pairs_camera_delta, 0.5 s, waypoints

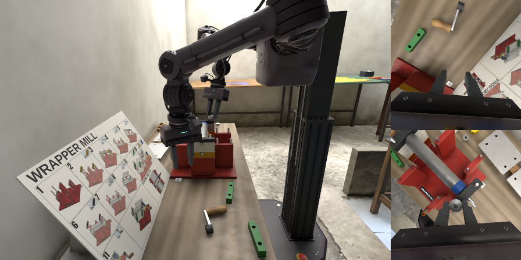R 72 -65 939, -19 98 9, -71 -20 67, 27. L -38 99 640, 4 94 34, -90 18 -40, 39. Base. Camera 440, -4 -94 -34

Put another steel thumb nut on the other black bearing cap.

R: position x=+0 y=+0 z=+0 rotation rx=-0.2 ry=+0.0 rz=-0.1 grip=+12 | L: position x=+0 y=+0 z=+0 | base forward=+0 left=+0 turn_left=+0.0
